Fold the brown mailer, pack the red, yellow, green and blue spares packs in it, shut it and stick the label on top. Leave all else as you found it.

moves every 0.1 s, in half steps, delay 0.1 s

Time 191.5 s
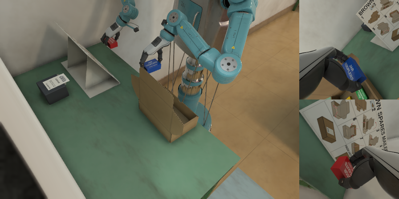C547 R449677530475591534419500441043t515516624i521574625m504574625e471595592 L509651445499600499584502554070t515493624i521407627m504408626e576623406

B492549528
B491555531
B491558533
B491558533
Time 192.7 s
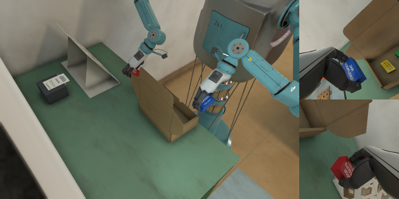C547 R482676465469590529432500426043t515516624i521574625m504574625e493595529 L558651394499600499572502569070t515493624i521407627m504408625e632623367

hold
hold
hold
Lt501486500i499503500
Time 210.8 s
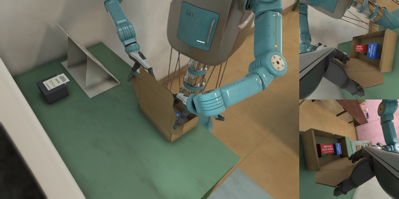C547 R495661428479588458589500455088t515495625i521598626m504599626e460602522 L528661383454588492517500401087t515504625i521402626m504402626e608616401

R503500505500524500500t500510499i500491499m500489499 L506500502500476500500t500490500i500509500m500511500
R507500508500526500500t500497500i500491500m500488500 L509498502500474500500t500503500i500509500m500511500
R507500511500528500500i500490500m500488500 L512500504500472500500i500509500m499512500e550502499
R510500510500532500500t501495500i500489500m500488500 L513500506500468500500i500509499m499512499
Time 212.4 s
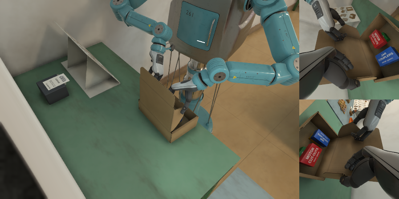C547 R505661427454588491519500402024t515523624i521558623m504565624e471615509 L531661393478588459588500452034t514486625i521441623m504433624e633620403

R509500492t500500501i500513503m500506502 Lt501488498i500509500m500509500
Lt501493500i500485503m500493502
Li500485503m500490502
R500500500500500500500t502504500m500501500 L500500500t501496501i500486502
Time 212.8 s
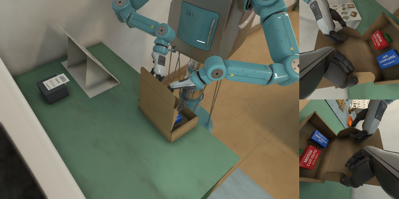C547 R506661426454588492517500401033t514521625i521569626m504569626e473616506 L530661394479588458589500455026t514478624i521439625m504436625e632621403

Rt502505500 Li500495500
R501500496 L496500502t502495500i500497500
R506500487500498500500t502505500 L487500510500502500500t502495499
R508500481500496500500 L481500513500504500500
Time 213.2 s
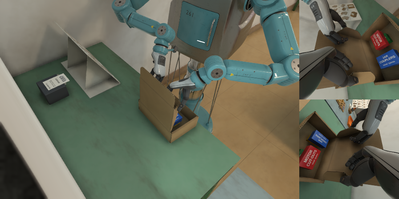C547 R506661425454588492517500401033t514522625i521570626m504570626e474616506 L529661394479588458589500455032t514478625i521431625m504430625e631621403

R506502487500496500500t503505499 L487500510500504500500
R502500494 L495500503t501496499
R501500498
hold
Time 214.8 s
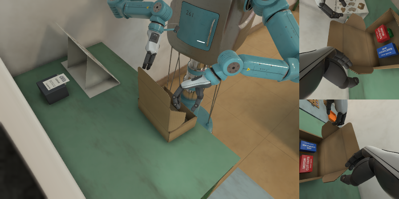C547 R503644438474597496483491402026t515526625i521567625m505567626e468614514 L540652386486589458595501469039t516480624i521426626m504426626e640616403

R498470490478534457500 L515488479534506502500
R496470492478534457500 L510496475537506502500
R496472492478532457500 L509498474538506500500
R498472493480532455500 L507500475538506500500
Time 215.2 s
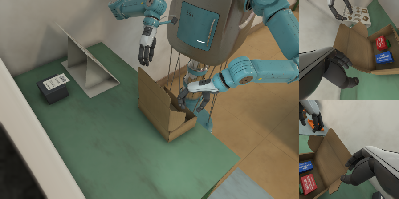C547 R504636436506598481453486413026t515527625i521567625m504567626e468619518 L544648382484597483594510466039t516480624i521426626m504426626e641613402

R498472493480532455500e507524516 L507500475537506502500
R498474493480534458500e509524515 L509500476536506501500
R499474492480534458500e512526510 L509500476534506499500
R493478477483530461500 L508500478531506500500
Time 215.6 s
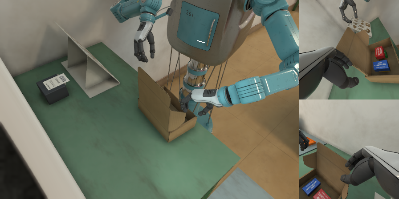C547 R504630433529588462430493429026t515527625i521567625m504567626e469625521 L546648378484598511592519466039t516480624i521426626m504426626e635614400

R484488456486524466500 L507500482527504501500
R478500444492516478500 L504500485521502499500
R478506444496506489500 L504502488516502500500
R483506463 L502502494510502500500
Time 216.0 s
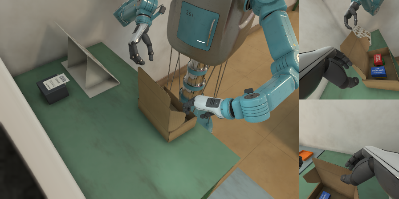C547 R501628424540577450420504441026t515527625i521567625m504567626e473629519 L547648375484594529591526467039t516480624i521426626m504426626e626614399

R491504485500500500500
R498500499 L500500500
hold
hold
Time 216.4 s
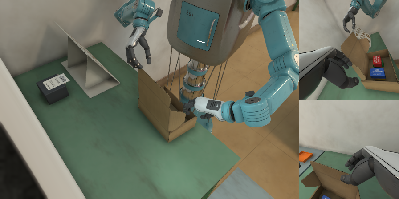C547 R500628420541576450420504441026t515527625i521567625m504567626e474628517 L548648375484593532591527468039t516480624i521426626m504426626e624614399

R496522492501502498500
R491546485504504495500
R495556483
R503550487501502498500
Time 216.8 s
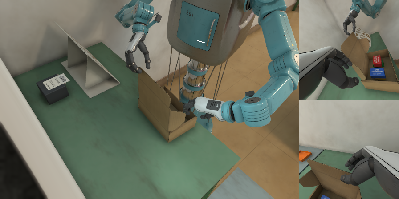C547 R499635418542576451419507442026t515527625i521567625m504567626e475630517 L547648374484593532591527468039t516480624i521426626m504426626e624614399

R503530493
hold
R500500500
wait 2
Rt500506500i500495500m500494500
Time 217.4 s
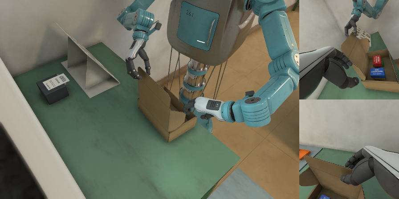C547 R499640417541577451418507443026t515527625i521567625m504567626e477633518 L548648374484593532591527468039t516480624i521426626m504426626e624614399

hold
Rt500506500i500494500m500494500
Rt500505500i500494500m500494500
Rt500505500i500494500m500494500
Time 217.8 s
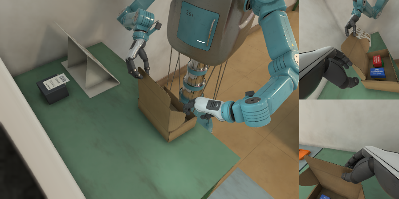C547 R499640417541577451418507443013t515533625i521561626m505561626e477633518 L548648374484593532591527468039t516480624i521426626m504426626e624614399

Rt500505500i500494500m500494500
Rt500506500i500494500m500494500
Rt500506499i500494499m500495499
Rt500506498m500497498
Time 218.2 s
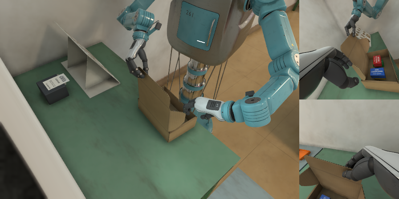C547 R499640417541577451418507443001t515538625i521554626m504554626e477633518 L548648374484593532591527468039t516480624i521426626m504426626e624614399

Rt502516493i499491495m500494496
Rt503526488i499485493m500491495
Rt504529486i499483491m500490494
hold
Rm501490495
R503500503496502505500
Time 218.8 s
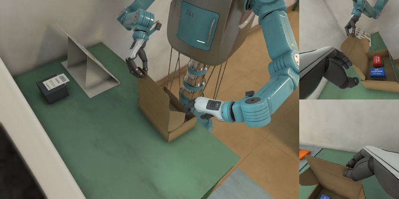C547 R499640417541577451418507443000t514540624i519552624m503553625e477633518 L548648374484593532591527468039t516480624i521426626m504426626e624614399

R508502506490504512500
R514504511482506522500e505516517
R519504515477508528500e509522520
R521506515476508530500e516528521
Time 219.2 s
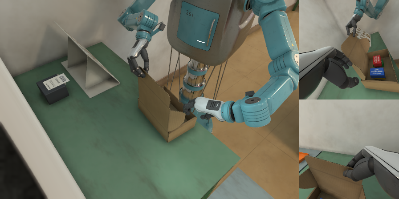C547 R500640418533576444417496445000t514541624i518553624m503553625e478635520 L548648374484593532591527468039t516480624i521426626m504426626e624614399

R521508515478508531500e522530520
R521508515476508532500e523530519
R521510515475510531500t503526488i501481491e525530520
R521510515475508531500
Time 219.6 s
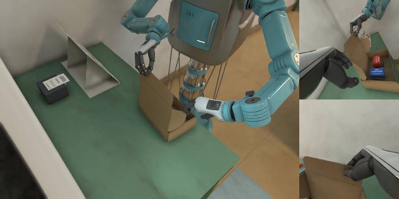C547 R504640420513570430418468453000t515542623i518554625m503553625e482641524 L548648374484593532591527468039t516480624i521426626m504426626e624614399

R520512514476506532500
R521512512475506534500 L500500500
R522512510475504534500
R521514509478502534500e511512514
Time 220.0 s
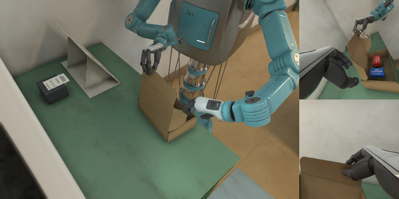C547 R507641423494557418426442465000t517542624i524554625m504552625e487646529 L547648375484593532591527468039t516480624i521426626m504426626e624614399

R517518508479498535500e503506513
R514520509480496538500t499525488i495479490e500504513
R512524507481494539500e497502510
R507528503483494537500
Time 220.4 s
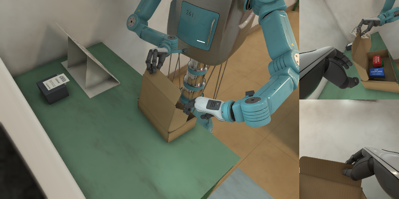C547 R511643425482541411444421475000t518542623i524555626m504552625e488648532 L548648375484593532591527468039t516480624i521426626m504426626e624614399

R504532501484494539500
R503534500489496540500t498523489i496477489
R500538497493496541500m501489494
R498538496496496540500
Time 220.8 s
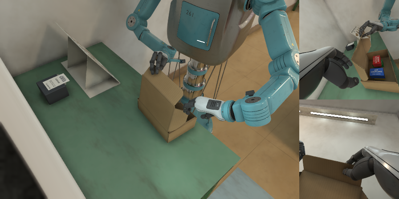C547 R512646427477524406469406484000t517543623i523556626m504553626e487648533 L548648375484593532591527468039t516480624i521426626m504426626e624614399

R497538497499496540500
R497534497501498537500
R495530496502500532500
R495524496502500523500
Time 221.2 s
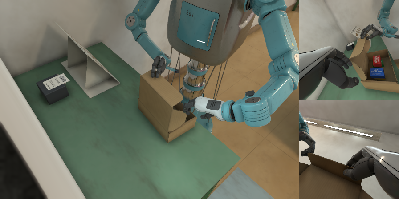C547 R512651426474513404497401487000t516542624i521554625m503553626e486646532 L548648375484593532591527468039t516480624i521426626m504426626e624614399

hold
hold
hold
R498510499501500496500t499513495i499490496m501494497
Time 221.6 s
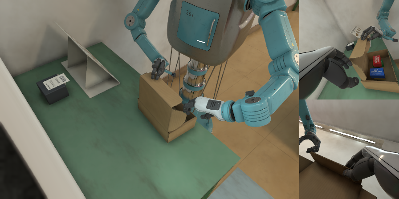C547 R512653426473511404507401487000t515541624i521554625m503553625e485646531 L548648375484593532591527468039t516480624i521426626m504426626e624614399

R500512500498500493500t500501500i500500501m500499500
R500514500495500491500t500499500i500501500m500501500
R500512500496500489500t500499500i500501500m500501500
R500512500496500489500t500498500i500501499m500500499
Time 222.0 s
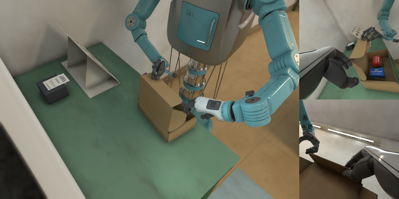C547 R512654427474509404503401490001t515540624i521556626m502556626e486647530 L548648375484593532591527468039t516480624i521426626m504426626e624614399

R500512500496500489500t500497500i500502499m500500499
R502512501495500491500t500491500i500507499m500506498
R500514500495502491500t500490500i500510499m501509498
R497522497i500510499m502507498
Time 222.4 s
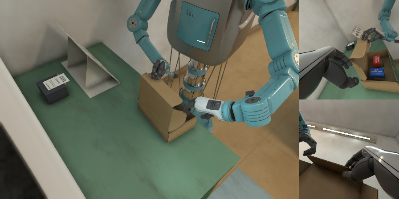C547 R513655427475507403496400494010t515536624i521561626m502562627e489648530 L548648375484593532591527468039t516480624i521426626m504426626e624614399

R494532495m503503498
R491536495501500498500t500498500m503498498
R491534495i500499499m502494498
R494524495i500497500m501491499
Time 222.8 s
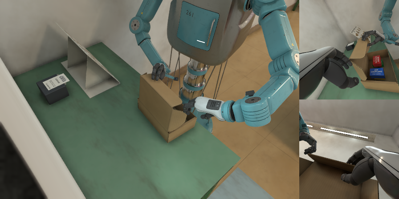C547 R512660427474505403494400496030t515529624i521572625m505575625e492650528 L548648375484593532591527468039t516480624i521426626m504426626e624614399

Ri500497500m500489498
Ri500496501m500486498
Rm500485497
Rm499484496
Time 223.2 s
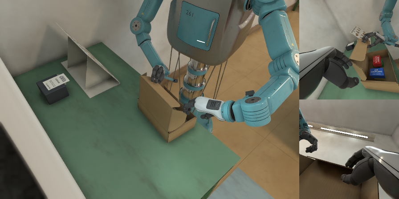C547 R512662426474505403494400496029t515528624i521568625m506575626e493650527 L548648375484593532591527468039t516480624i521426626m504426626e624614399

Rm499484496
Rm499488497
hold
hold
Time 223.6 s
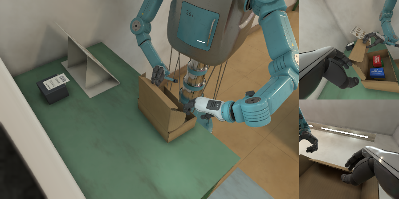C547 R512662426475506403494400496023t515528624i521566625m505565625e493650527 L548648375484593532591527468039t516480624i521426626m504426626e624614399

Rm499493497
hold
Rm499495498
Rm500497499 Li500499500
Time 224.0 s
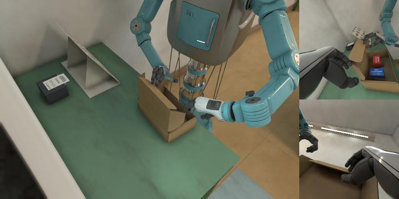C547 R512662426475506403493400496021t515528624i521566625m504562624e493650527 L548648375484593532591527468039t516480624i521426626m504426626e624614399

R497486500t500494500i500506500m500504499 L493500502t499506501i500494500m500494500
R499460502t500488500i500511500m500506499e475488505 L484502507t499512501i500488500m500488500
R494436511t500484500i500515500m499514500 L471502513500502500500t500515500i500486500m500486500
R487426523t500482500i500517500m499521501 L465502515
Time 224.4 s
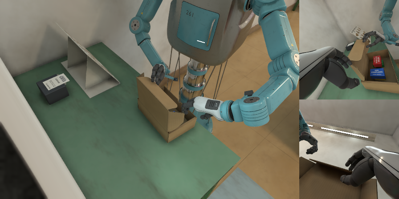C547 R512659426474506404493400495031t515523624i521572625m504566623e491649528 L546648375484593532591527468051t515486625i521420626m504420626e623614399

R474434541510496498500i500513500m500522501 L459502518
R464452561524490496500i500507500m501513501 L457502522500502500500t500502500
R458470558538484492500 L458502520
R457482537547480489500e425424573 L461502517
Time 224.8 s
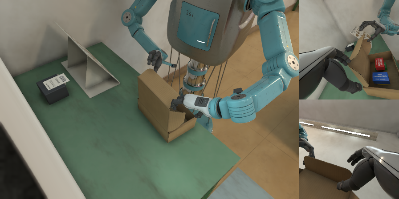C547 R508646435477515404492401486069t515505624i521589626m504589625e478643540 L538649379484593533590527466070t515496624i521411626m504411626e618615399

R458488520551478488500e430414554 L469504513500502500500
R459492516553478489500e438408545 L477504510
R460496514554478487500e447404534 L485502506
R461496510554478487500e452398518
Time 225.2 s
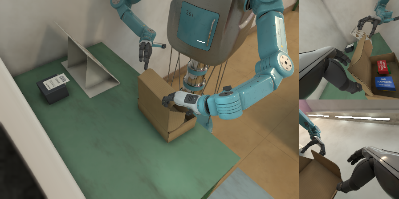C547 R499645441494551414489414450070t515504624i521589626m504590625e464626553 L531649382485593533590527465071t515496624i521411626m504411626e613616400

R472502493554476487500e459396484 L499500502
R489508473556476488500
R500512459554478487500
R504512454553480489500
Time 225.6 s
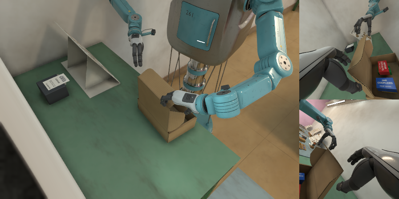C547 R494646441512579440493441420070t515504624i521589626m504590625e455604550 L530649383485593533590527465071t515496624i521411626m504411626e612616400

R502510460546484491500
R497506469535488492500
R497502482521494496500
R499500492
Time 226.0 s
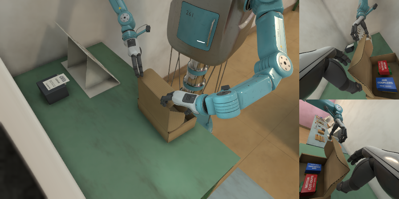C547 R495649434525592471501469405070t515504624i521589626m504590625e456580530 L530649383485593533590527465071t515496624i521411626m504411626e612616400

R501500498503500500500
R500500500
hold
R498506499501500498500 L497504497501500498500
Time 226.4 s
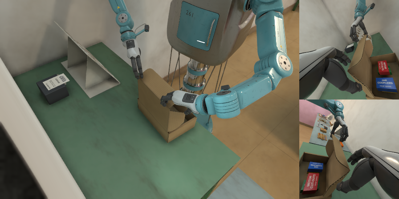C547 R495649433526593474502473404070t515504624i521589626m504590625e458576526 L530649383485593533590527465071t515496624i521411626m504411626e612616400

R490524490505500494500 L484522495505502494500
R484542482507500488500 L471540495508504491500
R497550482505502491500 L475548505503502493500
R517546488499506502500 L489546520498496499500
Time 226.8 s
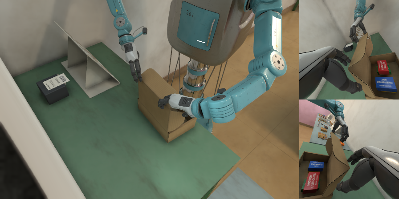C547 R494654431530593477501476403070t515504624i521589626m504590625e459577523 L527654382489593536590525465071t515496624i521410626m504411626e605615401

R539528496493512512500 L508530532491486508500e573536505
R547512499489518520500 L518512541486480517500
R547506502484518523500e502576510 L521508548485482524500
R546508504480514522500t501500500e509574502 L521510548487488528500
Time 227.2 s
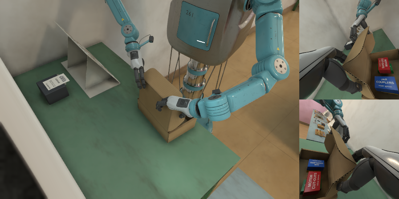C547 R499661429522594472495473404071t514504624i521589626m504590625e458591523 L527660388482594530592527471071t515496624i521410626m504411626e616621402

R545514511477506522500e511572506 L526514541489496530500t501499500
R542518521474500523500e511570514 L535518533488502531500
R538522526472494521500t502501500 L538522526488508531500
R536528529474490520500 L538528523490512531500t502498500
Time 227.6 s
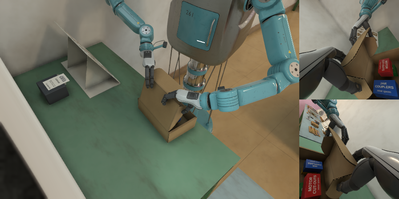C547 R508663431504590457496457410071t514503624i521590625m504590625e460606525 L532663396461590520586543472071t514497624i521410626m504411626e634628408

R534536528475486518500 L536536522493514531500
R530540527475482518500 L536540519493516531500i501501500
R527544527476480517500e515550533 L533542516493520528500i501502500
R524546527479478516500 L530544514493522525500i501503500
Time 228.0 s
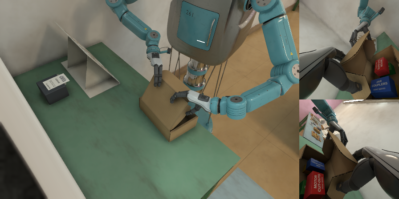C547 R514668436497580441510441420071t515504624i521590625m504590625e463619531 L539669400444580519571559461071t515496624i521409625m504411626e641635416

R521542522482480516500t501502501 L527542511492520522500
R515536517484484513500 L521534509492516519500i500503500
R510520510492490507500 L512520504497510510500t500499500i500503500
Rt500501500i500498500 Li500503500
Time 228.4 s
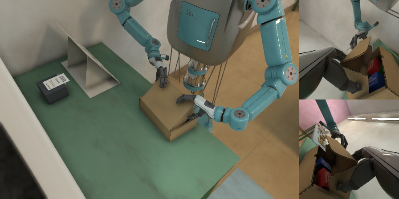C547 R519677440497571430528433431071t516504625i521590625m504590625e466627537 L545676402434571523554567449071t516496624i521410625m504411626e639641421

Rt500502500m500499500
R500502500t500506500i500496500m500498500 L500500500500500500500
Lt499499501
Ri500496500m500498500
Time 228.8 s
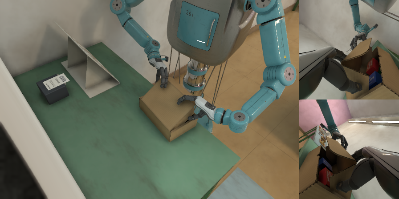C547 R519677441498571429529433432069t515505625i521589625m504589625e466628537 L545677403433570524552568448070t516496624i521411625m504411626e638642421

Ri500496500m500498500
Rt500501500 Lt500499500
Ri500497500 Lt500501500i500503501m500501500
R494490498503506497500t500504500i500495500m500498500 L497496497501496498500t500496500i500505501m500502500
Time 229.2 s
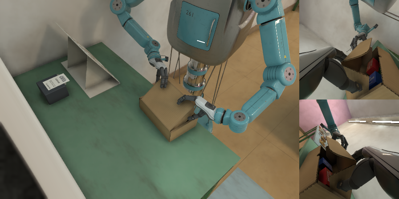C547 R519677441498571429529433432065t515507625i521588625m504587625e466628537 L545677403433570524552568448070t515496625i521411625m504411626e638642421

R485476496506516492500 L493488492502492494500t500495500i500505500
R476458498509522486500 L493480487505486491500
R472444503511526483500t500498499i500502500m500501500e482468501 L490474484507482488500t500495500i500505500m500502500
R478428521511522486500e475458508 L494468479509480489500t500496500i500505500m500503500
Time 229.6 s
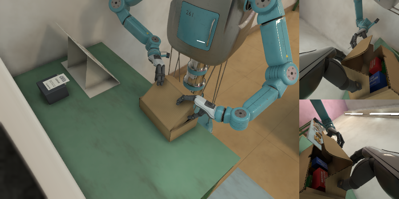C547 R515671441495574433516434426059t515511625i521584625m504585625e465626538 L544674401435573521559566454065t515493625i521414625m504412626e640641420

R489412545510516490500e471450526 L500464472508482491500t500497500i500504500e522474482
R502420535514520486500t500498500e482462503 L510464459505486491500t500499500m500502500
R512448502522530476500m500501500e501482454 L520466444500494490500t500504500i500494500m500497500
R519474474528536471500e517498419 L506486433498500483500t500505500i500493500m500495500
